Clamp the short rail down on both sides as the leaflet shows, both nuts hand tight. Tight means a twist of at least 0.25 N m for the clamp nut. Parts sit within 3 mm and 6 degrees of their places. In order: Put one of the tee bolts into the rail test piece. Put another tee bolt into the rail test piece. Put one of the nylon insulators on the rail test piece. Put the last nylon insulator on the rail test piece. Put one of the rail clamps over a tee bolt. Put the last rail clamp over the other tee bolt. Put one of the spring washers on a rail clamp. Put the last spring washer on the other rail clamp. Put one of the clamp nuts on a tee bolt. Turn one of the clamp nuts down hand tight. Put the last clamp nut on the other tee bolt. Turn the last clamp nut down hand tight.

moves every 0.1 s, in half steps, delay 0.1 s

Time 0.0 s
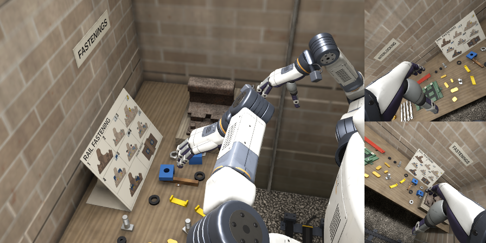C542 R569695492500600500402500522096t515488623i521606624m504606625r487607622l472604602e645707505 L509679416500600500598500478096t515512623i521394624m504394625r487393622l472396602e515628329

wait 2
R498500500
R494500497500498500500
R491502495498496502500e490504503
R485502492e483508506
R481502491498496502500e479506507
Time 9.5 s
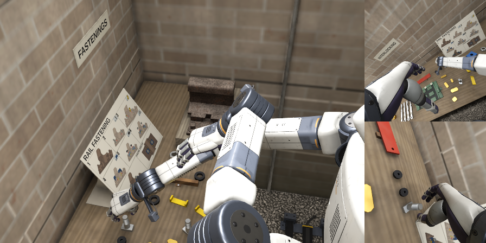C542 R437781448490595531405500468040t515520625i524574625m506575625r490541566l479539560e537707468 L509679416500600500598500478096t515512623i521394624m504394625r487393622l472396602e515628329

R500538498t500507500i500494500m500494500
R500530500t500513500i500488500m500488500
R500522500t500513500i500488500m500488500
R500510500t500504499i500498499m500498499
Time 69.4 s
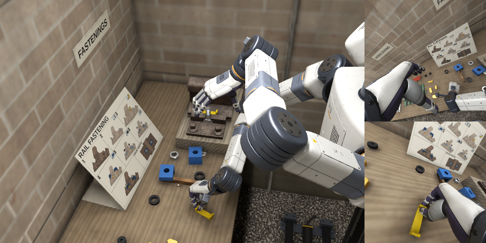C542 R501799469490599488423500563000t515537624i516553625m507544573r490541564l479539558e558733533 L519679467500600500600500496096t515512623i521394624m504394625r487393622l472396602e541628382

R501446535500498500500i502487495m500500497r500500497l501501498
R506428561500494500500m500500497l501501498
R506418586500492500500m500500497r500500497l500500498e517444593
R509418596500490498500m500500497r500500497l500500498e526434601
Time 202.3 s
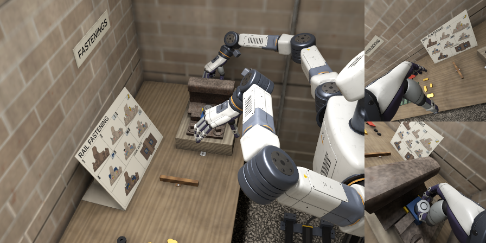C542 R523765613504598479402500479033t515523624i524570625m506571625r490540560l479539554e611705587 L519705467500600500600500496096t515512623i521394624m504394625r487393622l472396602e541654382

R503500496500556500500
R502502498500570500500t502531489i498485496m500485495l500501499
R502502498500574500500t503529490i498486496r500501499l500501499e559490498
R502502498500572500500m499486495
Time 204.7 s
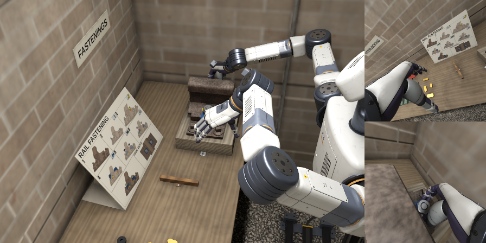C542 R524765612481598492460500592043t514518624i524576625m506577625r490542556l478542551e625701587 L519705467500600500600500496096t515512623i521394624m504394625r487393622l472396602e541654382

Rr500499505l501499503
Rt500501500l501499505
Rr500500502l500499504
Rr500500502l500499504
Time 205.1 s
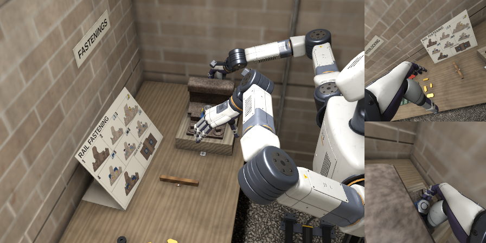C542 R524765612481598492460500592053t515513624i524580625m506581625r490540562l478540556e625701587 L519705467500600500600500496096t515512623i521394624m504394625r487393622l472396602e541654382

Rr500500502
Rr500500502
Rr500500502
R500500500498492500500
R500502502496474501500e516502500
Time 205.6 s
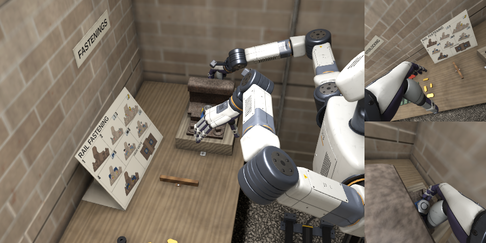C542 R524765612481598492460500592052t515513624i524580625m506580625r490540565l478539559e625701587 L519705467500600500600500496096t515512623i521394624m504394625r487393622l472396602e541654382

R499502504495456503500
R499500504494444503500
R501500504494440503500
R499500504493440505500
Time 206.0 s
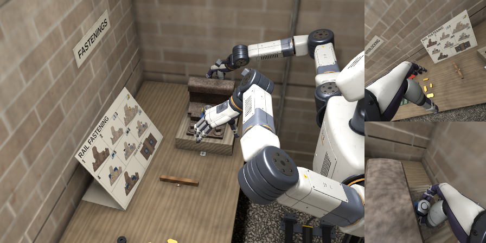C542 R524765612483597484437502578052t515513624i524580625m506580625r490540566l478539560e628700586 L519705467500600500600500496096t515512623i521394624m504394625r487393622l472396602e541654382

R499500504493440505500
R497500504493438505500
R497500504493438505500
R496500501493438505500t500510500i500490500m500490500
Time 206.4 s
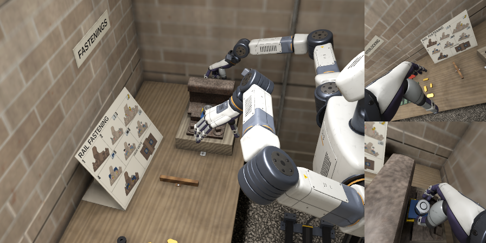C542 R524765613488596474413503550052t515513624i524580625m506580625r490540566l478539560e626701587 L519705467500600500600500496096t515512623i521394624m504394625r487393622l472396602e541654382

R496500499493440505500t500512500i500488500m500488500
R496498499495448505500t500511500i500489500m500489500
R498498500497470504500t501504499i499500500m500498499
Rt501517495i499495498m500494496r500500498l501501498
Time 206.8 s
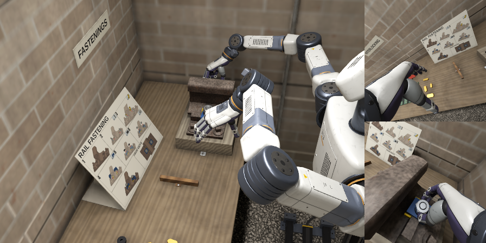C542 R523765613498594466400500506036t515521625i524571626m506572626r490540566l478539560e615704587 L519705467500600500600500496096t515512623i521394624m504394625r487393622l472396602e541654382

Rt502525492i498491497m500491495r500500497
Rt501520495i499491498m500490497r500500497l501501497
Rt501521494i499488497m500486496r500500497
Rr500500497l500500498
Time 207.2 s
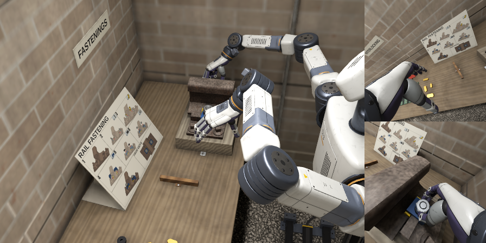C542 R524765613499594466400500501034t515523624i523572625m506573625r490540563l479540557e614704587 L519705467500600500600500496096t515512623i521394624m504394625r487393622l472396602e541654382

Rt501522494r500500497l500500498
R500498498
R501498496t502524493r500501497l500501498
R501498494500506500500t502527492i498487497m499485496l500501498
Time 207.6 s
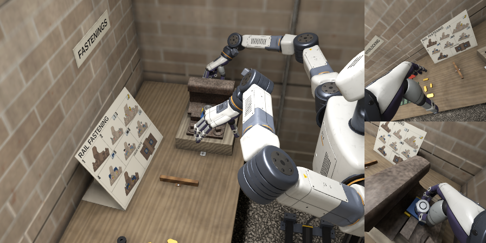C542 R523765613499594466400500501034t515523624i524571625m506572625r490540560l479540555e614704587 L519705467500600500600500496096t515512623i521394624m504394625r487393622l472396602e541654382

R501498496500524500500t503530490i498485497m499484495r500501498l500501498
R503500496500544500500t503532489i499484496m499483494r500501498l500501498
R504500499500558500500t503531489i499486496m500484494
R505500497500562500500t505530490r500501499
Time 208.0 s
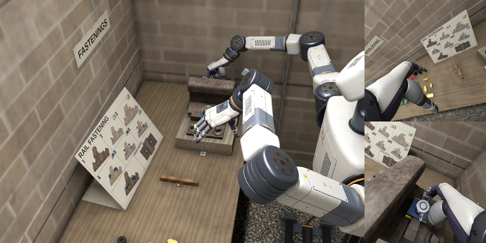C542 R524765613492594467403500523032t512523624i524570625m505572625r490541557l478542552e619703587 L519705467500600500600500496096t515512623i521394624m504394625r487393622l472396602e541654382

R505500497500564500500t507530490i497485496r499501499e549490497
R503500496500562500500t508529491
R503500496500560500500t508528491i497486496m500485495r500501500
R501500496500558500500t508527492r500501500
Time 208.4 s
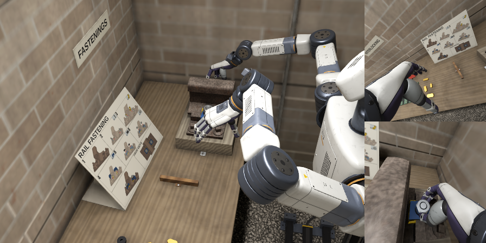C542 R524765613481594472418501558032t511524624i525570625m506572625r490542556l478542551e629701586 L519705467500600500600500496096t515512623i521394624m504394625r487393622l472396602e541654382

R501500496502554500500t509525492i498487496m500486495
R501500496502550500500t511525493
R500500498502538500500t512524493
R498500500500526502500t514523494
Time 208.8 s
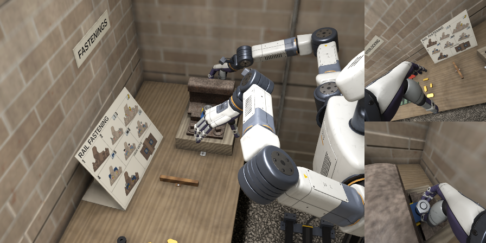C542 R524765613471594482448500585031t508525623i525570625m507572625r490543556l478542551e631699586 L519705467500600500600500496096t515512623i521394624m504394625r487393622l472396602e541654382

R498500500500514502500
hold
Rt516523493i496487496m499489496
Rt517523493
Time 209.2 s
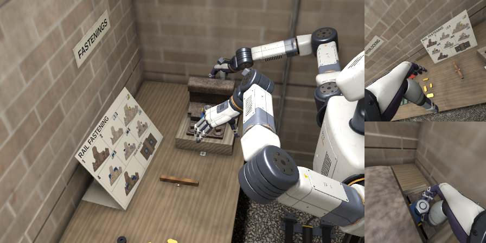C542 R524765613469594484455500589030t508525623i526570625m506570625r490543556l478542551e630699586 L519705467500600500600500496096t515512623i521394624m504394625r487393622l472396602e541654382

hold
R496500499500496500500t518525492i497485496
R496502499500480498500t518526492
R494502499500462498500m500489497
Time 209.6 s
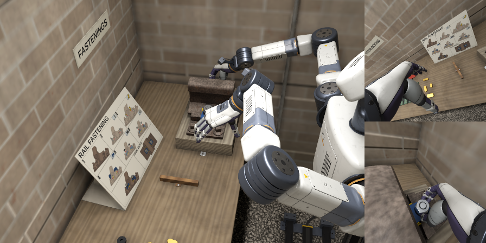C542 R525765613470594484452500588030t510525623i525571625m505570624r490543556l478542551e630699586 L519705467500600500600500496096t515512623i521394624m504394625r487393622l472396602e541654382

R492502499498450500500
R492500499498444500500i496484495m501490497
R490500497498442500500t510525492i497484496m501492498
R489500494498440500500t505525492i497485496m501494498
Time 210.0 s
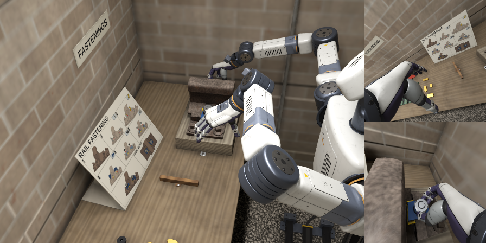C542 R525765614477594476428500570031t519523624i524571625m505567624r490543556l478542551e630698586 L520705468500600500600500496096t515512623i521394624m504394625r487393622l472396602e541654382

R487500490498436500500
R486498488498434502500t497525492m502497500
R488498486498440502500t496526492i499484496
R490498486498450500500
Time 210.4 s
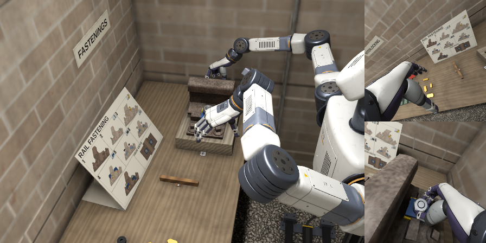C542 R524765615489594469406500534030t523523624i522572625m504566623r490543556l478542551e624702587 L519705468500600500600500496096t515512623i521394624m504394625r487393622l472396602e541654382

R494498487498464500500t500526492m502494498
R495500489498476500500
Rt502524493i498484496
hold
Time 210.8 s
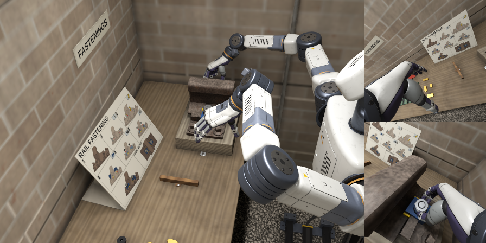C542 R524765614497594467400500509031t517524624i524572625m505569624r490543556l478542551e617704587 L519705468500600500600500496096t515512623i521394624m504394625r487393622l472396602e541654382

hold
R497500490t501512497i499492498m501496499
Rt501500500i500499500m500499500
Rt500498500i500502500m500502500
Rt501496500i500504500m500504500
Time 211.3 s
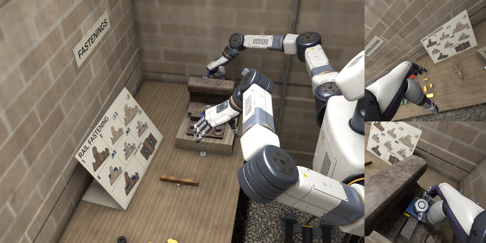C542 R524765614497594466400500508033t516523624i524573625m505569625r490543556l478542551e616704587 L519705468500600500600500496096t515512623i521394624m504394625r487393622l472396602e541654382

Rt501490500i500510500m500510500r500499502l500499501
Rt500490500i500506500m501511500r500500504l501498505
Rt499494500m502509500r500499503l500499503
Rt499499500m501502500r500497504l501498503
